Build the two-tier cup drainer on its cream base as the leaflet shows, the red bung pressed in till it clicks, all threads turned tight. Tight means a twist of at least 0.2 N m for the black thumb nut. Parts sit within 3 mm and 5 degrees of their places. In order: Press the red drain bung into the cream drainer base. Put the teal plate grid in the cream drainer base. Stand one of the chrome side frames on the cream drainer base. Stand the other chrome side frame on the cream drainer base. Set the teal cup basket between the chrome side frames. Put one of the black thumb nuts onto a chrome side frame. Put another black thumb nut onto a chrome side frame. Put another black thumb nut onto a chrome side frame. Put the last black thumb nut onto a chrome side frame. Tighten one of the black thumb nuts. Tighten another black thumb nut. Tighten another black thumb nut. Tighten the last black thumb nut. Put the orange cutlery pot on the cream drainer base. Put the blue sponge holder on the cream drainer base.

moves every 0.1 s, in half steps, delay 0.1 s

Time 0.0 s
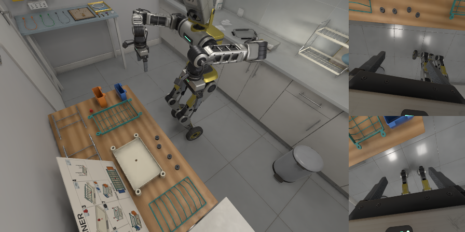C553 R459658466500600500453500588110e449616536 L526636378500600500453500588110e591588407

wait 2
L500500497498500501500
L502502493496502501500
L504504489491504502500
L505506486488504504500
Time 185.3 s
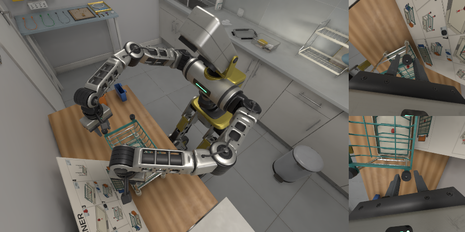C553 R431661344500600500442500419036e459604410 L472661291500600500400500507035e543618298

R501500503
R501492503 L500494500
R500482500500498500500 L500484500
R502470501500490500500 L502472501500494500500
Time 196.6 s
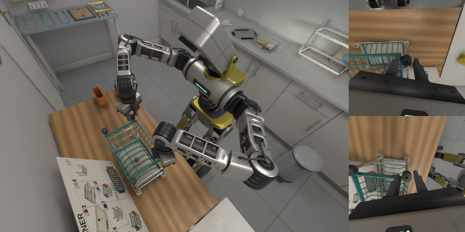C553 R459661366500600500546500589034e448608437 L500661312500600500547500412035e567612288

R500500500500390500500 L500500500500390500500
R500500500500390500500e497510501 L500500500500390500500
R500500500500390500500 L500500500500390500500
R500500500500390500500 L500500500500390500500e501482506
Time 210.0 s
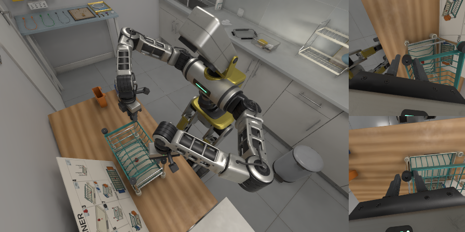C553 R459661366500600500577500437035e451601437 L500661312500600500404500473035e567617287

R500500500500390500500 L500500500500390500500
R499500502500390500500 L500500500500390500500
R500500500500390500500e496512499 L500500500500390500500
R500500500500390500500 L500500500500390500500
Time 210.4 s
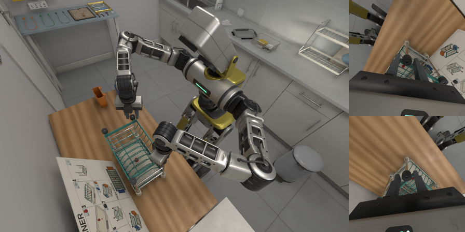C553 R459661366500600500599500515035e449606437 L500661312500600500456500410035e567615287

R501500498500390500500 L500498500500390500500
R500500500501390498500 L500498500500390500500e502484504
R500500500500390500500 L500500500500390500500
R500500500500390500500e497510501 L500500500500390500500
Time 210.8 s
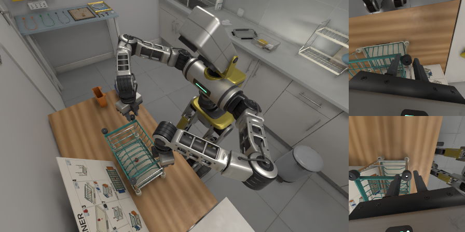C553 R459661366500600500555500583035e448609437 L500661312500600500537500407035e567612288

R500500500500390500500 L500500500500390500500
R500500500500390500500 L500500500500390500500
R500500500500388500500 L500500500500390500500
R500500500500388500500e498508499 L500500500500390500500
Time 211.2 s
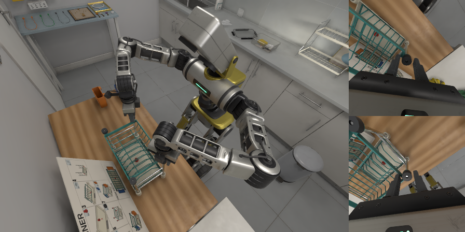C553 R459661365500600500475500597035e447612437 L500661312500600500594500465035e568610288

R500500500500390500500 L500500500500390500500e504480505
R500500500500390500500 L500500500500390500500
R500500500500398500500 L502498501500396500500
R500500500502438501500 L500500500500436500500
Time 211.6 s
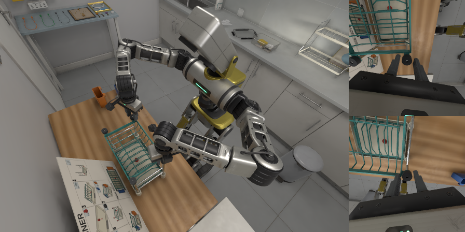C553 R459661366500600500411500545035e447614436 L500661312500600500589500547035e568607289

R500500500500478500500 L500500500500478500500
R500500500500496500500 L500500500
hold
R500500500500502500465 L500500500500500500465
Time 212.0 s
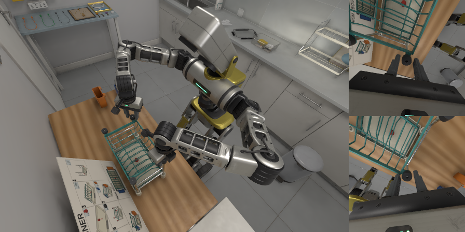C553 R459661366500600500402500518035e446615436 L500661312500600500571500570035e568606289

hold
R500500500500500500500
hold
hold
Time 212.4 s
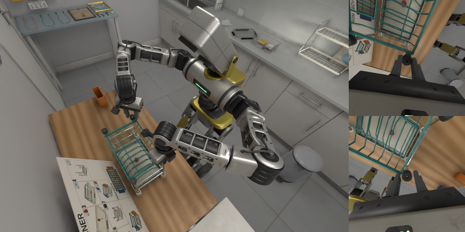C553 R459661366500600500402500519035e446615436 L500661312500600500571500570023e568606289

hold
hold
hold
R500500500500508500500 L500500500500508500500
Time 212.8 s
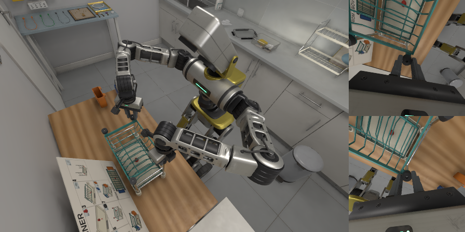C553 R459661366500600500402500519025e446615436 L500661312500600500571500570023e568606289

R500500500500546500500 L500500500500548500500
R500500500500588500500e502488504 L500500500500588500500
R500500500500606500500 L500500500500606500500
R500500500500610500500 L500500500500610500500
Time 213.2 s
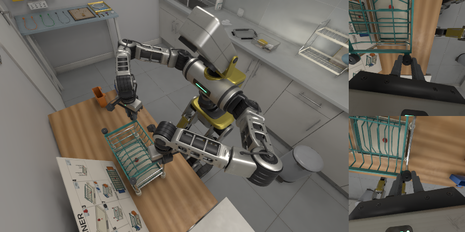C553 R459661366500600500426500567025e447613436 L500661312500600500598500522023e568608289

R500500500500610500500 L500500500500610500500
R500500500500610500500e504484501 L500500500500610500500e499508497
R500500500500610500500 L500500500500610500500
R500500500500610500500 L500500500500610500500
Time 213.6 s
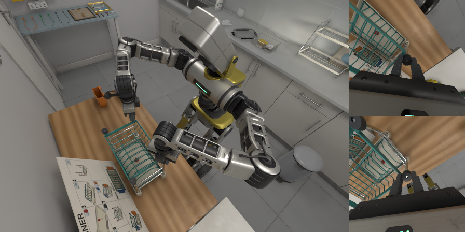C553 R459661366500600500490500600025e447612437 L500661312500600500587500451023e568610288

R500500500500610500500 L500500500500610500500
R501500498500610500500e506482499 L500500500500610500500
R501500498500610500500 L500500500500610500500
R501500498500612500500 L500500500500612500500e498506499
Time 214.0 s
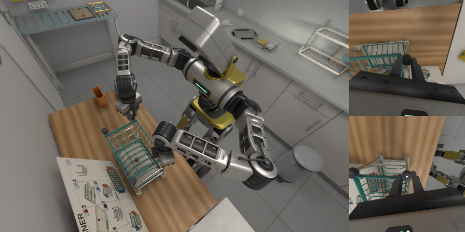C553 R459661366500600500567500574025e448609437 L500661312500600500522500403023e567613287

R501500498500612500500 L500500500500612500500
R501500498500610500500 L500500500500610500500
R501500498500610500500e507482500 L500500500500610500500
R500500500500610500500 L500500500500610500500
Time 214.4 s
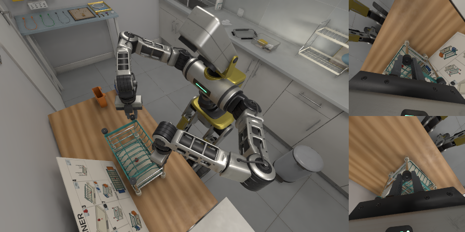C553 R459661366500600500600500499025e449606437 L500661312500600500442500418023e567615287

R500500500500610500500 L500500500500610500500e501506498
R500500500500610500500 L500500500500610500500
R500500500500610500500 L502500501500610500500
R500500500500610500500e509478497 L500500500500610500500
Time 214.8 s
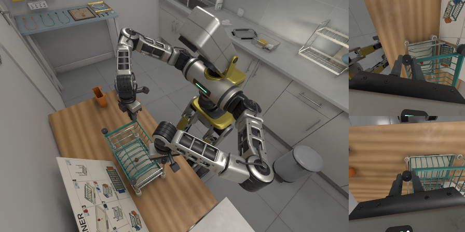C553 R459661366500600500566500425025e450602437 L500661312500600500401500488023e567617287

R500500500500610500500 L500500500500610500500
R500500500500610500500 L500500500500610500500
R500500500500610500500 L500500500500612500500e500502500
R500500500500610500500e514476497 L500500500500612500500
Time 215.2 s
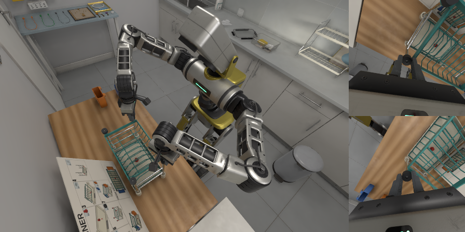C553 R459661366500600500489500401025e452597437 L500661312500600500425500566023e566619287

R500500500500610500500 L500500500500610500500
R500500500500604500500 L500500500500602500500
R500500500500564500500 L502500501500564500500
R500500500500522500500
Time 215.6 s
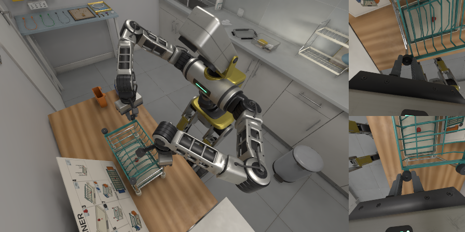C553 R459661366500600500423500437025e455593436 L500661312500600500492500600023e566620287

L500500500500504500500
hold
hold
R500500500500500500510 L500500500500500500512
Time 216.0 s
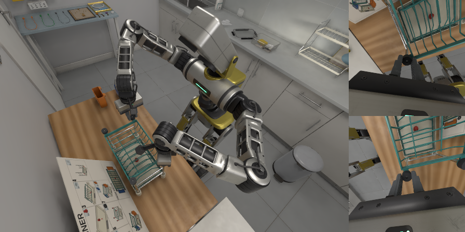C553 R459661366500600500420500440025e456592436 L500661312500600500496500600023e566621286

hold
hold
hold
R500500500500492500500 L500500500500492500500
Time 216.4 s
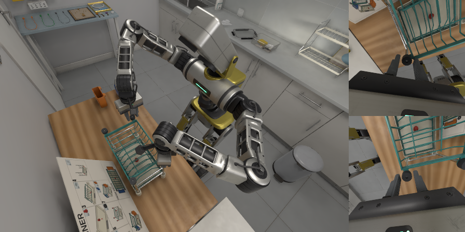C553 R459661366500600500420500440035e456592436 L500661312500600500497500600035e566621286

R500500500500456500500 L500500500500458500500
R500500500500418500500 L500500500500422500500
R500500500500400500500 L500500500500404500500
R500500500500396500500e492516502 L500500500500402500500e504488501
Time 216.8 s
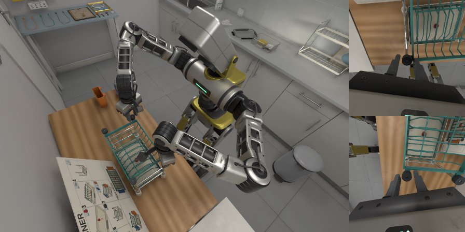C553 R459661366500600500452500412035e454594436 L500662312500600500458500591035e566620286

R500500500500396500500 L500500500500402500500
R500500500500396500500 L500500500500402500500
R500500500500396500500 L500500500500402500500
R500500500500396500500 L500500500500402500500
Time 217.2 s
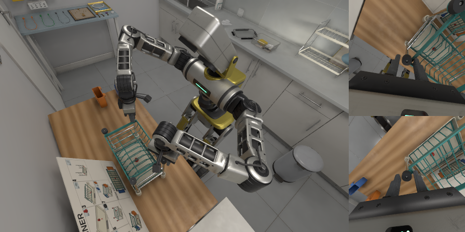C553 R459661366500600500529500404035e452598437 L500662312500600500407500538035e566619287

R500500500500396500500e493514500 L502500501500402500500
R500500500500396500500 L500500500502402501500
R500500500500396500500 L500500500502402501500
R500502500500396500500 L500500500500402500500e503486502
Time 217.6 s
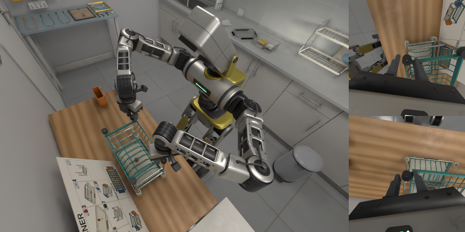C553 R459661366500600500588500453035e450602437 L500662312500600500406500465035e567617287

R500500500500396500500 L500498500500402500500
R500500500500396500500e497510501 L500498500500402500500
R500500500500396500500 L500500500500400500500
R500500500500396500500 L500500500500400500500
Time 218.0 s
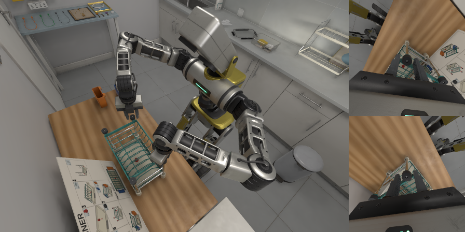C553 R459662366500600500595500530035e449606437 L500661312500600500456500410035e567615287

R500500500500396500500 L500500500500402500500
R500500500501396498500 L500500500500402500500e501486503
R500500500500396500500 L500500500500402500500
R500500500500396500500 L500500500500402500500
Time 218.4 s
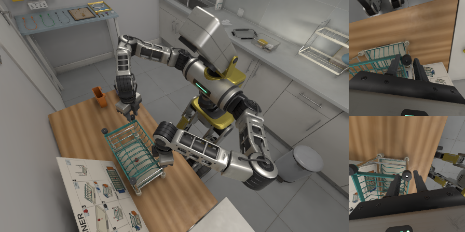C553 R459661365500600500546500589035e448609437 L500661312499600500529500404035e568613287

R500500500500396500500e498508499 L500500500501402498500
R500500500500396500500 L500500500501402498500
R500500500500396500500 L500500500500402500500
R500500500500398500500 L500498500500402500500e502484504
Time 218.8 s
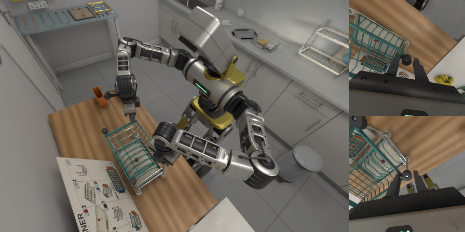C553 R459661366500600500469500595035e447612437 L500661312500600501586500449035e568611288

R500500500500398500500 L500500500500402500500
R500500500500404500500 L500500500500410500500
R500500500500440500500 L500500500500444500500
R500500500500478500500 L500500500500480500500
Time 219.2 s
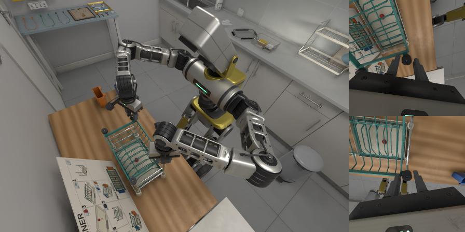C553 R459661366500600500414500551035e446615436 L500661312500600500599500515035e568609288

hold
hold
R500500500500502500465 L500500500500500500465
hold
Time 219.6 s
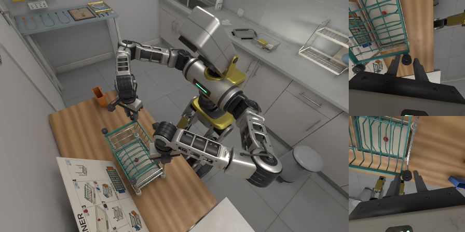C553 R459661366500600500412500548023e446615436 L500661312500600500598500519033e568609289

R500500500500500500500
hold
R500500500500508500500 L500500500500508500500
R500500500500544500500e503488499 L500500500500546500500
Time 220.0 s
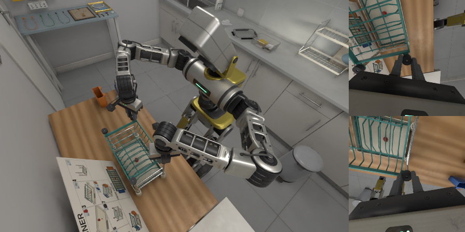C553 R459661366500600500412500548023e446615436 L500661312499600500598500518023e568609289

R500500500500584500500 L500500500500586500500
R500500500500604500500 L500500500500602500500
R500500500500606500500 L500500500500606500500e498506499
R500500500500606500500 L500500500500608500500
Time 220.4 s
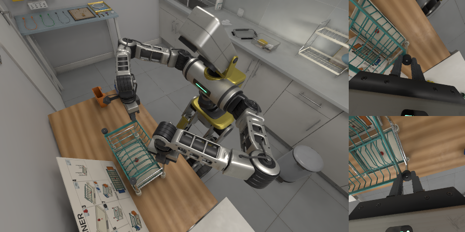C553 R459661366500600500458500591023e447613437 L500661312500600501590500457023e568611288

R500500500500608500500e504482501 L500500500500606500500
R500500500500608500500 L500500500500606500500
R500500500500606500500 L500500500500608500500
R500500500500606500500 L500500500500608500500
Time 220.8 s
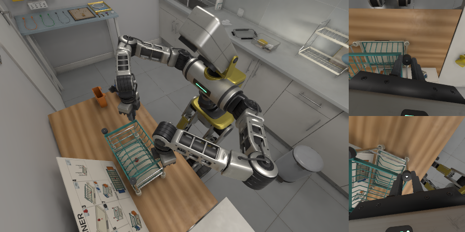C553 R459661366500600500537500593023e448610437 L500661312500600500531500405023e567612288

R500500500500606500500e504486501 L500500500500606500500
R500500500500608500500 L500500500500606500500
R500500500500608500500 L500500500500606500500e501504498
R500500500500606500500 L500500500502608501500
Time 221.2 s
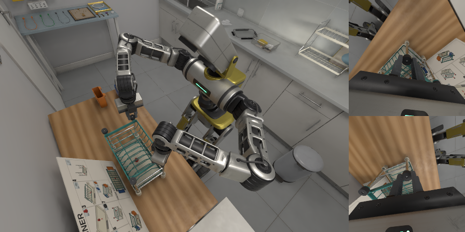C553 R459661366500600500593500537023e448607437 L500661312500600500452500412023e567615287

R500500500500606500500e507482500 L500500500502608501500
R500500500500606500500 L500500500500606500500
R500500500500600500500 L500500500500598500500
R500500500500562500500 L500500500500562500500
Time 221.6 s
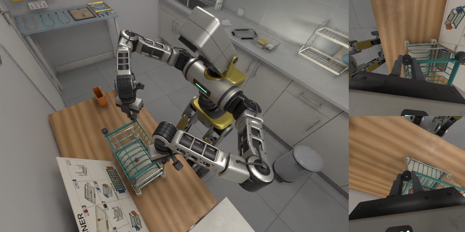C553 R459661366500600500592500460023e450604437 L500661312500600500404500474023e566617287

R500500500500522500500 L500500500500522500500
L500500500500504500500
hold
R500500500500504500500 L500500500500504500500
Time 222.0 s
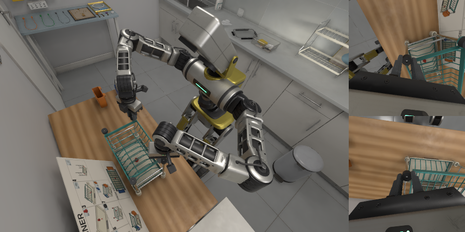C553 R459661366500600500583500444023e450603437 L500661312500600500400500491023e566618287

R500500500500522500500 L500500500500522500500
R500500500500542500500 L500500500500542500500
R500500500500550500500e506486499 L502500501500550500500e502498501
R500500500500552500500 L502500501500552500500
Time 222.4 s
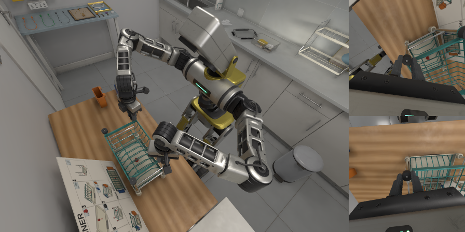C553 R459661366500600500569500428023e450602437 L500661312500600500401500512023e566618287

R500500500500552500500 L502500501500554500500
R500500500500554500500 L500500500500554500500
R500500500500554500500 L500500500500552500500
R500500500500554500500 L500500500500554500500
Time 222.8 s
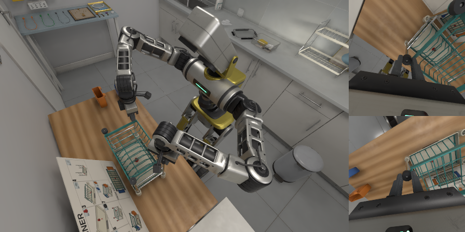C553 R459661366500600500537500407023e451600437 L499661312500600500412500548023e566619287

R500500500500554500500 L502500501500556500500
R500500500500552500500 L502500501500552500500
R500500500500536500500 L502500501500534500500
hold
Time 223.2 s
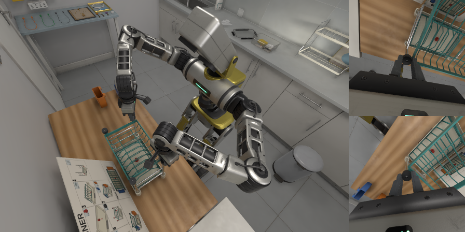C553 R459661366500600500503500400024e452598437 L499661312499600500434500575023e566620286

hold
L501500503501528498500
L501500503501548498500
L501500503500536500500
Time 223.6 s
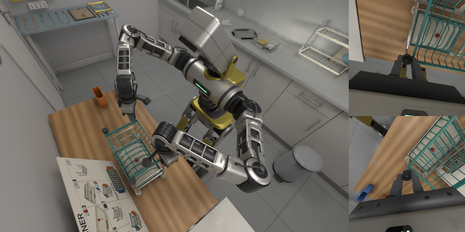C553 R459661366501600500501500400024e452598437 L500661312500600500445500584024e566620287

L499500502500516500500
R498500499
hold
R498500499499502502512 L498500503502504501511
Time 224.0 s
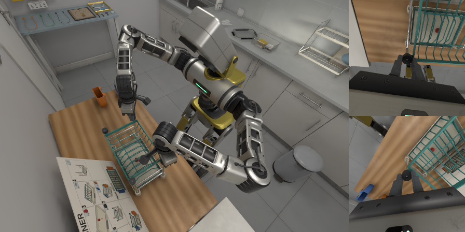C553 R459661366501600500500500400024e452598437 L500661312500600500454500589024e566621286

hold
L499500502
L500500500500500500500
hold
R500494500 L500494500
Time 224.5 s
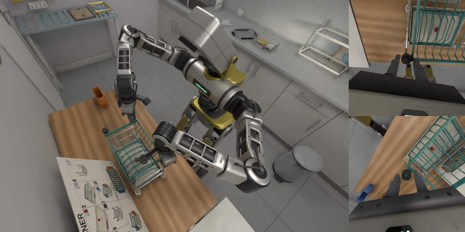C553 R459661366500600500499500400036e452598437 L500661312500600501455499589035e566621286

R499484502 L501486498e502488501
R495470504500496500500 L503474495499498502500e503480502
R488460511500488500500 L508464488496494502500
R474460524500478500500 L518460476493486503500
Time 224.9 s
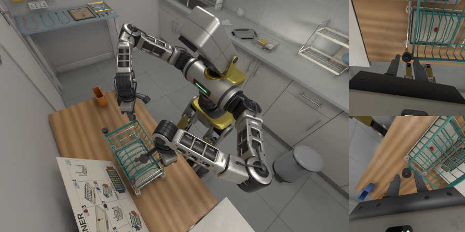C553 R459658366500600500501500400036e453597438 L500658312500600500455500589035e566618287

R460470536501466498500 L529462464491480503500
R446490545500454500500e493512543 L540474450487472506500
R437508554500446500500e490520551 L549488441483466508500
R434522559500442500500 L553498435482464509500
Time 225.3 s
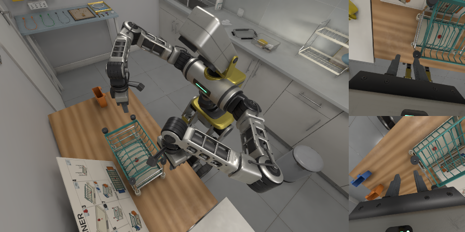C553 R450652373500600500525500403036e452598445 L506651304497600493442504581035e574615286

R431530560502440501500 L553502435483464511500
R430534559502440501500 L552504436485466512500
R430532559500440500500 L552504436484466513500
R431532560500440500500 L552506436483464515500
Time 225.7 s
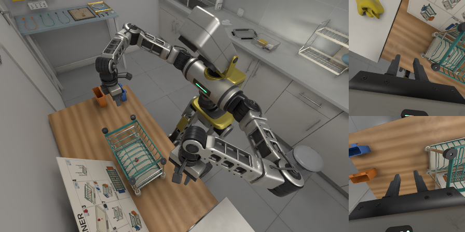C553 R435658386500600500565500424036e449605457 L518651290492597479422507562035e589617284

R432532558499440502500 L552506436484466516500
R432532558499442502500 L548506443486470514500
R432530558502442501500e502518526 L539504452489474512500
R431532560502440501500e503516521 L527502467493482507500
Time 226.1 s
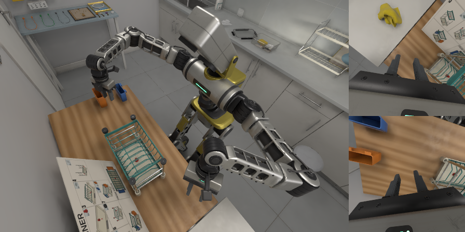C553 R420665399500600500591500459036e449613466 L529652276488593465408503539035e604622285

R430532559500440500500e502520518 L516502479495490504500
R430534559500440500500e499522512 L508502491498496503500
R430532559500438500500e500520507
R431532560499440502500e496516499 L500500500
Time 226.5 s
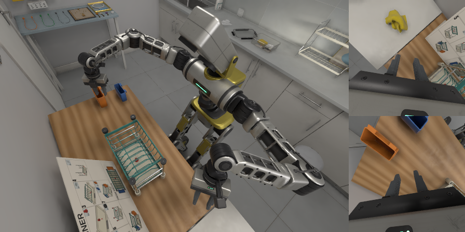C553 R405672413501600500600499503036e449617469 L533652271487591460405500530035e609623287

R433530557499442502500
R442526550502448501500
R451524542502456501500
R466516530499468502500
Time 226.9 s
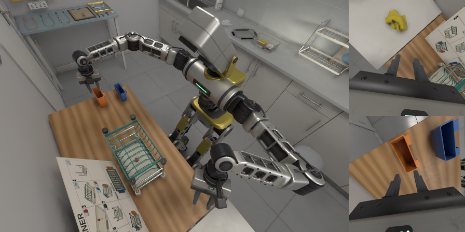C553 R390679425501600500589499545036e448620468 L533652271487591460405500530035e609623287

R479510517499480502500
R490504508
hold
hold
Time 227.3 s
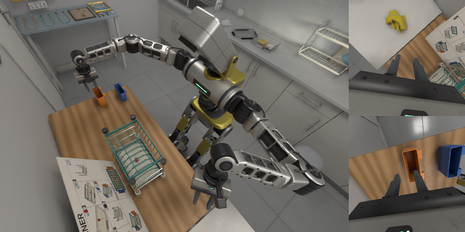C553 R385681430500600499581500559036e448622466 L533652271487591460405500530035e609623287

hold
hold
R500506500500500500484
R499516502
R499526502
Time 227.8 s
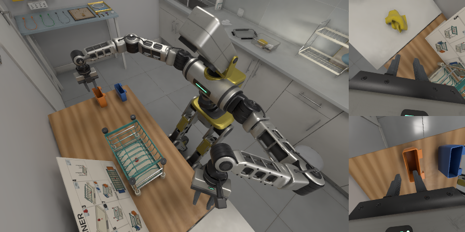C553 R385682430500600500581500559020e447622466 L533652271487591460405500530035e609623287

R499532502503500499500
R499532502
R500530500500500500500
R500524500
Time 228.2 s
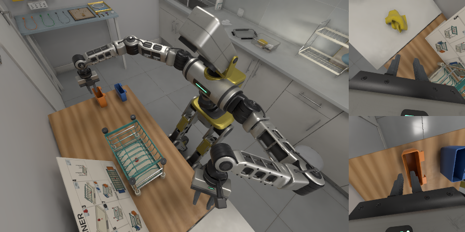C553 R385688430500600501581499559020e447625465 L533652271487591460405500530035e609623287

R500520500
R498516499
R501510498
R500504500
